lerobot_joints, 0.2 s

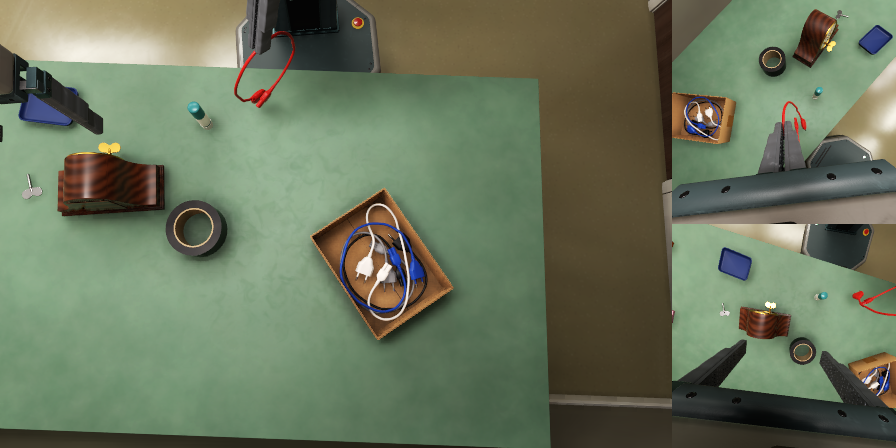R joints 133 37 -120 69 -58 100 -153, 657 -352 354, 0 0 -100, 0 100 0, 128. L joints 134 18 -103 108 -66 64 39, 530 -55 315, 29 -25 -92, -73 -68 -4, 4. Torso joints 643. Camera 903 27 906, -14 2 -99, 9 100 0
{"right_j1.pos": 132.7, "right_j2.pos": 36.6, "right_j3.pos": -120.1, "right_j4.pos": 69.5, "right_j5.pos": -58.5, "right_j6.pos": 100.0, "right_j7.pos": -153.4, "right_grip.pos": 100, "left_j1.pos": 133.5, "left_j2.pos": 17.8, "left_j3.pos": -103.2, "left_j4.pos": 107.9, "left_j5.pos": -66.0, "left_j6.pos": 63.9, "left_j7.pos": 39.1, "left_grip.pos": 3, "t1.pos": 642.8}

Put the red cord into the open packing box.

{"right_j1.pos": 132.7, "right_j2.pos": 36.6, "right_j3.pos": -120.1, "right_j4.pos": 69.4, "right_j5.pos": -58.5, "right_j6.pos": 99.9, "right_j7.pos": -153.4, "right_grip.pos": 100, "left_j1.pos": 135.0, "left_j2.pos": 17.7, "left_j3.pos": -105.0, "left_j4.pos": 98.0, "left_j5.pos": -64.8, "left_j6.pos": 69.3, "left_j7.pos": 39.4, "left_grip.pos": 0, "t1.pos": 642.8}
